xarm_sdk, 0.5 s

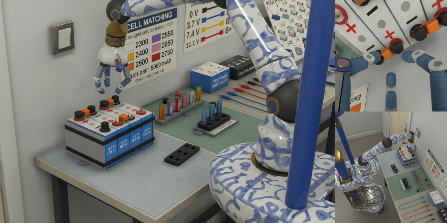R 637 54 184, 17 1 -98, 88 44 16, 40, tips 0 -28 147, 24 15 147, -24 14 146. Base. Camera -502 1179 853, 57 -70 -43, -77 -63 2
arm.set_servo_cartesian([636.9, 53.7, 184.5, 170.7, 3.7, 116.1])
arm.set_gripper_position(239)
arm.move_thumb(0.0, -27.6, 146.8)
arm.move_index(24.4, 14.7, 146.8)
arm.move_middle(-24.0, 14.0, 146.5)
base.move(0.0, 0.0, 0.0)

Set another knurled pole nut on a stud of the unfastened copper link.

arm.set_servo_cartesian([606.2, -85.1, 170.9, 154.0, 16.6, 111.6])
arm.move_thumb(0.0, -28.0, 146.8)
arm.move_index(24.1, 13.5, 146.8)
arm.move_middle(-24.1, 14.1, 146.4)
base.move(0.0, 0.1, 0.0)
